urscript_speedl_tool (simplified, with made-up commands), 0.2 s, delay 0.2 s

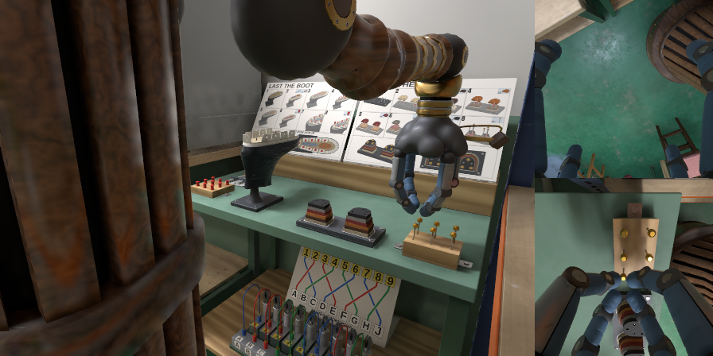R 313 225 604, 0 100 1, -99 0 -14, 18, tips 0 -18 179, 18 0 179, 0 19 179, -19 0 179. L -452 44 813, 0 100 0, 95 0 -30, 195, tips 0 110 179, 110 0 179, 0 -110 179, -110 0 179. Base. Camera 321, 0 27 96, 100 0 0

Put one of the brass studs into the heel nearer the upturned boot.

right: speedl(in_tool([0.000, 0.001, 0.003, 0.00, 0.00, 0.00]), a=5)
right: rq_move(232)
right: set_thumb([0.000, 0.000, 0.000])
right: set_index([0.000, 0.000, 0.000])
right: set_middle([0.000, 0.000, 0.000])
right: set_ring([0.000, 0.000, 0.000])
left: speedl(in_tool([0.000, 0.000, 0.000, 0.00, 0.00, 0.00]), a=5)
left: rq_move(0)
left: set_thumb([0.000, 0.000, 0.000])
left: set_index([0.000, 0.000, 0.000])
left: set_middle([0.000, 0.000, 0.000])
left: set_ring([0.000, 0.000, 0.000])
set_base([0.000, 0.000, 0.00])
